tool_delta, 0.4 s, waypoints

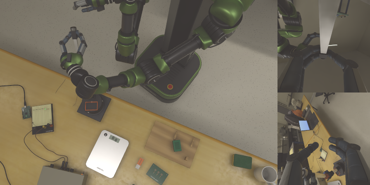R -254 881 642, -78 62 12, 59 65 47, 26, tips 0 -22 145, 12 21 146, -12 21 146. L -270 886 511, 2 -2 100, -100 0 2, 12, tips 0 15 144, 12 -15 146, -12 -15 146. Base. Camera 2130, 0 96 28, 100 0 0

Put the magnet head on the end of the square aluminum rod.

R499500500500500500499t500501500i500499500m500500500 L506500496501499499488t500475487i500526486m500525487 B500500500
